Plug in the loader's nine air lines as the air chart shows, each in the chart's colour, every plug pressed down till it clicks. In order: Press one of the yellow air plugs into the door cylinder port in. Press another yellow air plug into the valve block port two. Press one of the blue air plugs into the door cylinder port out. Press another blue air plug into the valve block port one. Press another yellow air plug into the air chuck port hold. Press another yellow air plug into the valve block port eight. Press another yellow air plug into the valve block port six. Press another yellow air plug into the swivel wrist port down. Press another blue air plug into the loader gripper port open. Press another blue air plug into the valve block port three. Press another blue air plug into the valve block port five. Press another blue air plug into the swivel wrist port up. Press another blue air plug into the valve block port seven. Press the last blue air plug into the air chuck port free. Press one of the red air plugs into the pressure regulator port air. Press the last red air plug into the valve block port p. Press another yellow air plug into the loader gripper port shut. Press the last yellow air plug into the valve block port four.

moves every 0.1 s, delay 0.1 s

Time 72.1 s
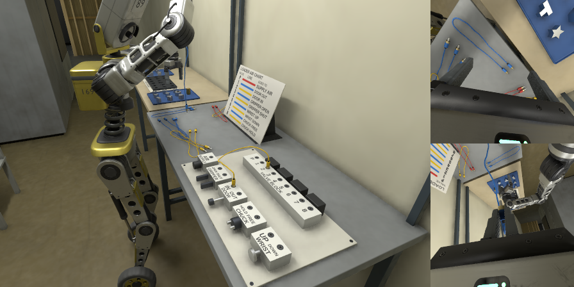C529 R463512550484577562403500475011e471523467 L439610635500600500553500585110e370572644

hold
hold
hold
hold
hold
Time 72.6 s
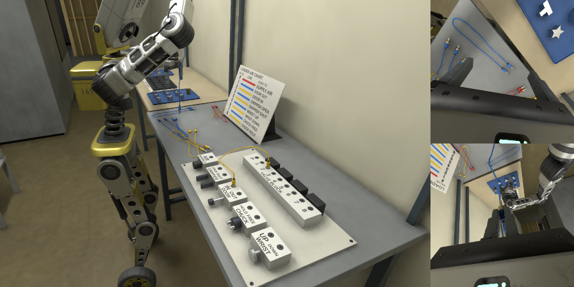C529 R463512550484577562403500475011e471523467 L439610635500600500553500585110e370572644

hold
hold
hold
hold
hold
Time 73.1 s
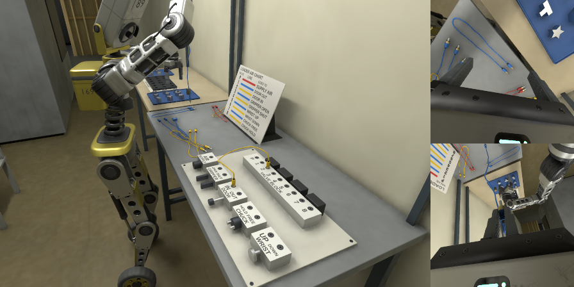C529 R463512550484577562403500475011e471523467 L439610635500600500553500585110e370572644

hold
hold
hold
hold
hold
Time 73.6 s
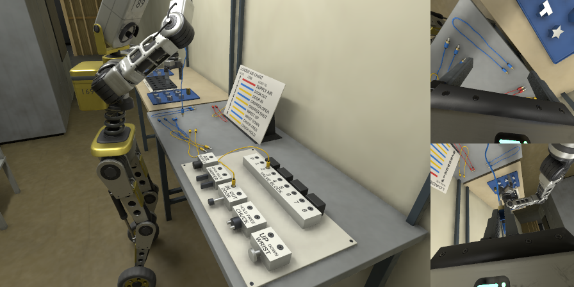C529 R463512550484577562403500475011e471523467 L439610635500600500553500585110e370572644

hold
hold
hold
hold
hold
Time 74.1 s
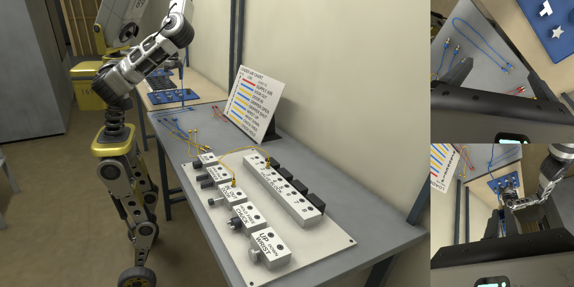C529 R463512550484577562403500475011e471523467 L439610635500600500553500585110e370572644

hold
hold
hold
hold
hold
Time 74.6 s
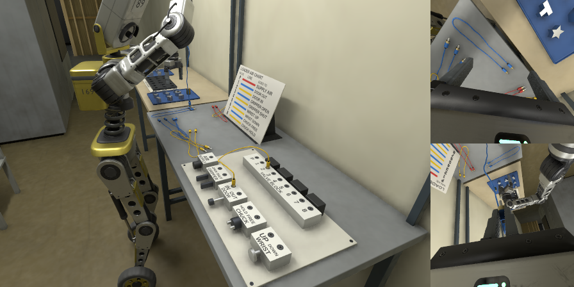C529 R463512550484577562403500475011e471523467 L439610635500600500553500585110e370572644

hold
hold
hold
hold
hold
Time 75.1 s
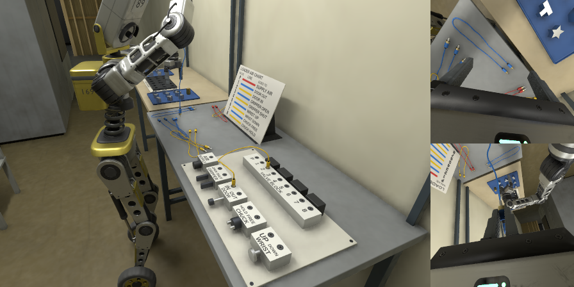C529 R463512550484577562403500475011e471523467 L439610635500600500553500585110e370572644

hold
hold
hold
hold
hold
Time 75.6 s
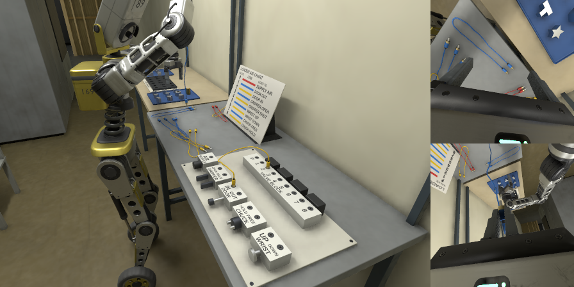C529 R463512550484577562403500475011e471523467 L439610635500600500553500585110e370572644

hold
hold
hold
hold
hold
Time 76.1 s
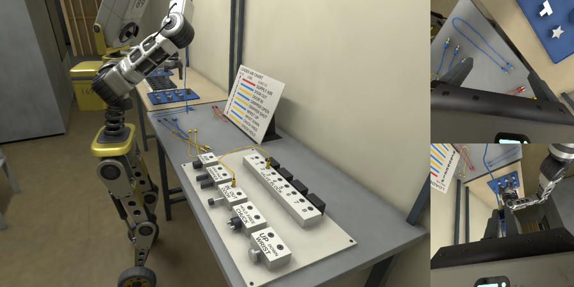C529 R463512550484577562403500475011e471523467 L439610635500600500553500585110e370572644

hold
hold
hold
hold
hold
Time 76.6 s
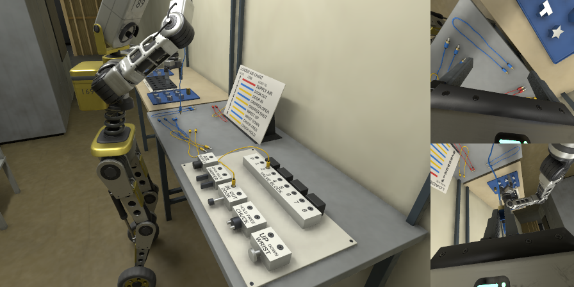C529 R463512550484577562403500475011e471523467 L439610635500600500553500585110e370572644

hold
hold
hold
hold
hold
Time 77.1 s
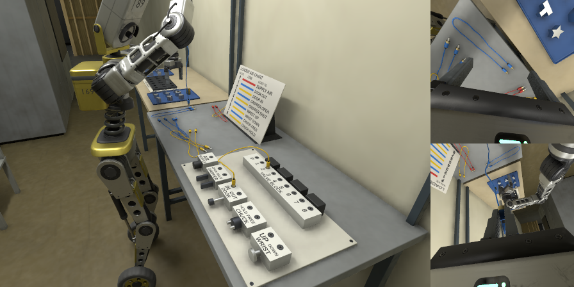C529 R463512550484577562403500475011e471523467 L439610635500600500553500585110e370572644

hold
hold
hold
hold
R513502495
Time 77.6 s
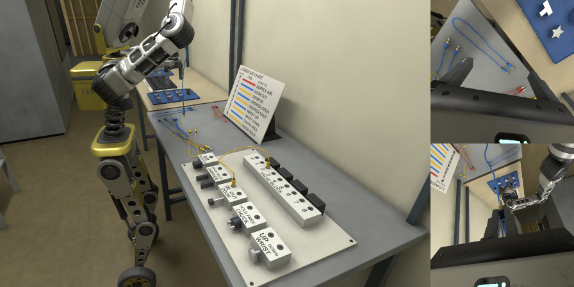C529 R463512550484577562403500475011e471523467 L439610635500600500553500585110e370572644

R527503490500501500500
R540505485501502500500
R548506482501503500500e505508490
R551508481501503500500e505507491
R550510481501503500500e505508493
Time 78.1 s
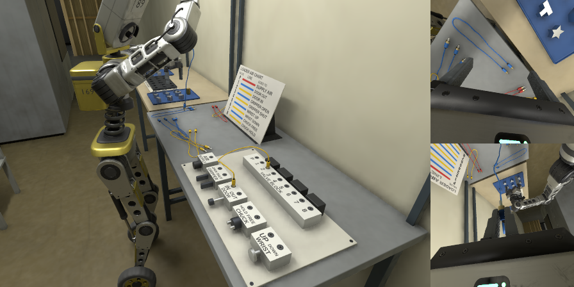C529 R479514544485576563403500478011e473526464 L439610635500600500553500585110e370572644

R547517482
R543524483500502499500
R535535485501503499500
R524544488501503500500
R513550492501503500500e511535472
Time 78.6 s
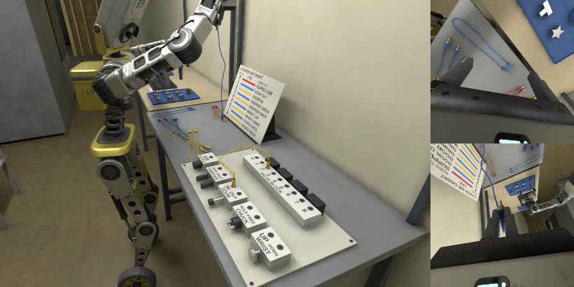C529 R503525535489575565402501482011e478535459 L439610635500600500553500585110e370572644

R504552495501503500500e508535471
R500553494e504535472
R500553492501502500500
R501552490501502500500
R501551487501502501500
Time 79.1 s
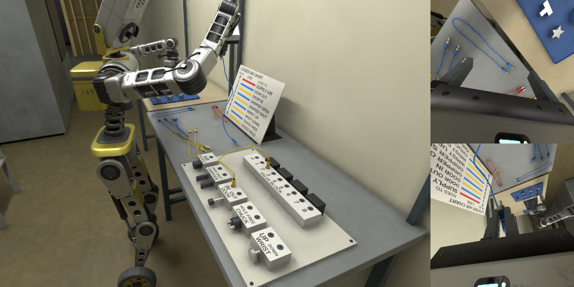C529 R506554531492574567401501487011e481555443 L439610635500600500553500585110e370572644

R501548479500502501500
R502543472500502500500
R504535463501503500500
R505528455e477516463
R506521451501502500500e474508463
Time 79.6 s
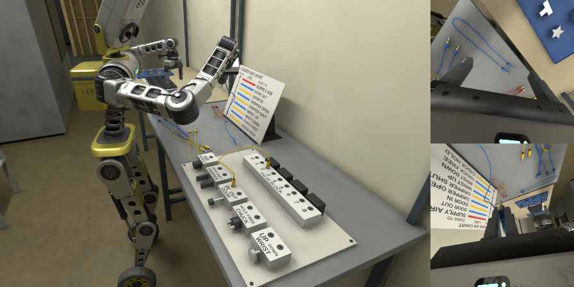C529 R508579518495573568400501492011e475572426 L439610635500600500553500585110e370572644

R506518450501502500500
R507515449500502500500
R507512448500502500500
R507511447501502500500
R507510447501502501500
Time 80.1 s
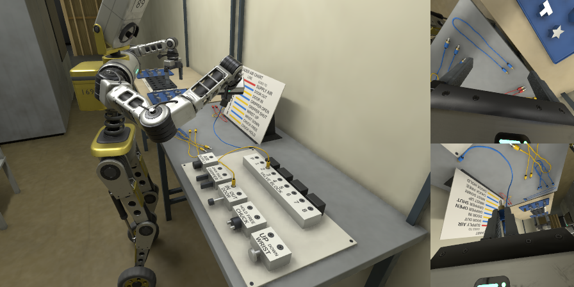C529 R511588490498572570400501496011e460576409 L439610635500600500553500585110e370572644

R507509448501503501500
R507508448
R507509447500502500500e482494488
R507510448500503500500
R507510448501503500500
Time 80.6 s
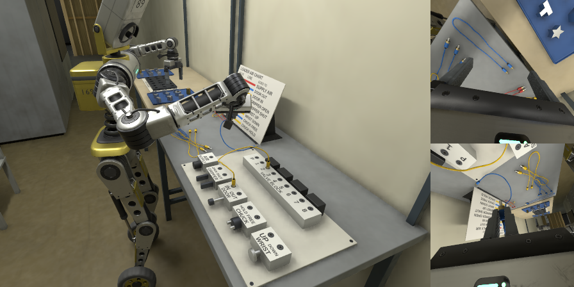C529 R515594460500570571400500500011e448575400 L439610635500600500553500585110e370572644

R507512448501502500500
R507514449501502500500
R507517450500502500500
R506522452500502500500
R506528456501503500500
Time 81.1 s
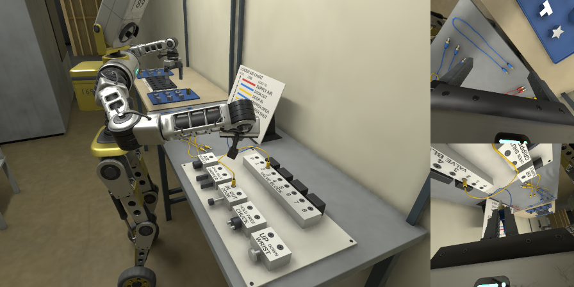C529 R518601432504569573400501505011e445575398 L439610635500600500553500585110e370572644

R504539467501503501500
R502547479500502501500
R501546490500502500500
R501539495
R501530498e505507505
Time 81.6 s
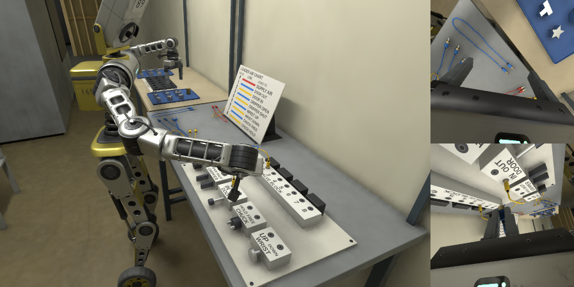C529 R520621416507567574400500509011e449581401 L439610635500600500553500585110e370572644

R501521500
R500511500
hold
hold
hold
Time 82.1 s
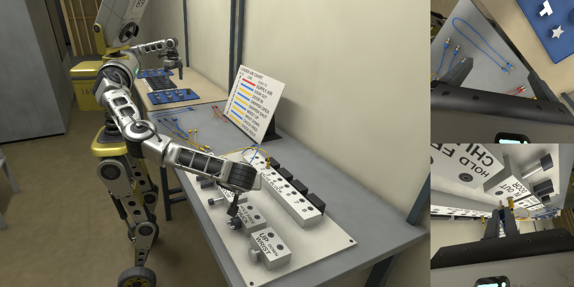C529 R520631416507567574400500509011e451584403 L439610635500600500553500585110e370572644

R500507501
R501515502
R501516502
R500512500
R500507499
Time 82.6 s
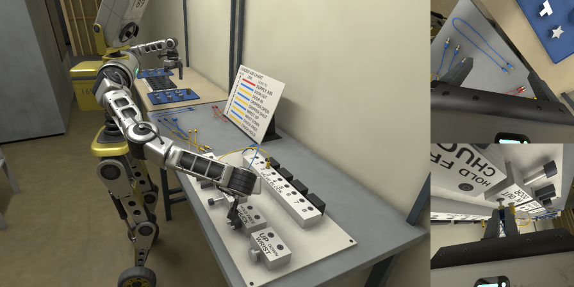C529 R520636416507567574400500509011e452586405 L439610635500600500553500585110e370572644

R500504500
hold
hold
R500506500
R500510500
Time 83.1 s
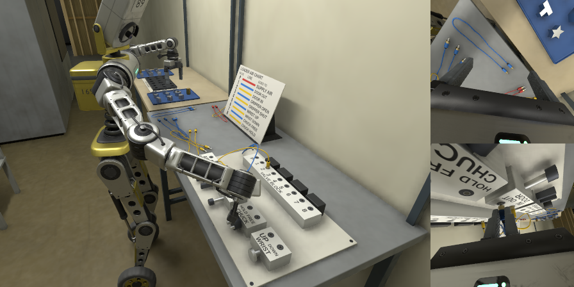C529 R520637416507567574400500509011e452586405 L439610635500600500553500585110e370572644

R500513500
R500514500
R500512500
hold
hold
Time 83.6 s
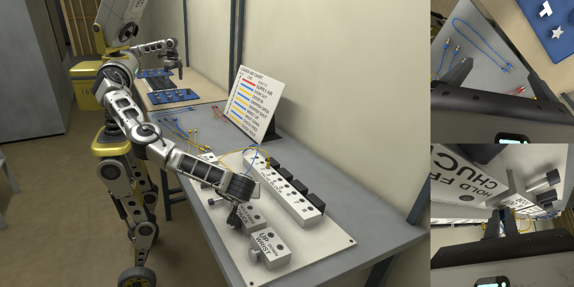C529 R520639416508566575400501509011e453588406 L439610635500600500553500585110e370572644

R500505500
R500501500498500502515
R500500500
hold
hold
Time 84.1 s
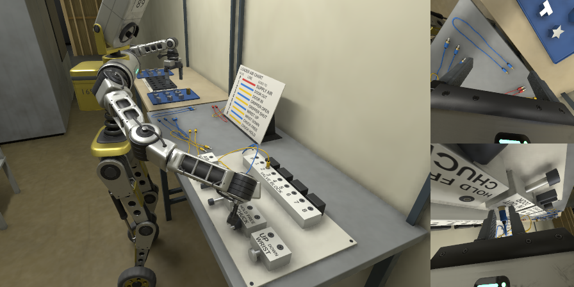C529 R520639416507567574400499509026e453587406 L439610635500600500553500585110e370572644

R500498498
R500489491
R499478486500501500500
R500469489500506504500
R500466496501510509500
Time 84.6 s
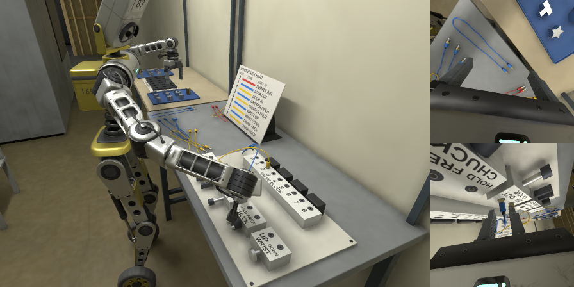C529 R520632412507567574401499511026e453585405 L439610635500600500553500585110e370572644

R501468502502513511500
R502472505502514512503
R502474507502514512500
R502474508502514512495e491487492
R502474508503514512500
